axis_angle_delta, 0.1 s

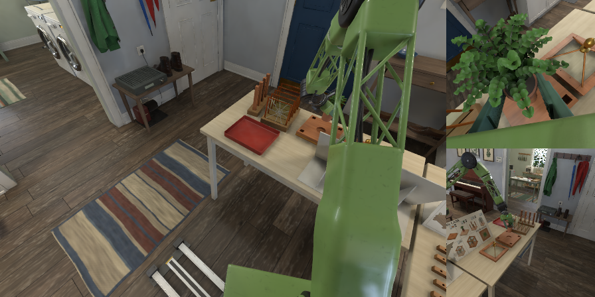R 948 -167 932, 40 -63 -67, -85 -52 -3, 56. Base. Camera 19 209 1556, 68 13 -73, 18 -98 0

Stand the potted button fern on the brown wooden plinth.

position: 0.0 -0.2 -2.5; rotation: 0.17 0.99 0.01 1.6; gripper: 4.5
base: 0.0 0.0 0.0
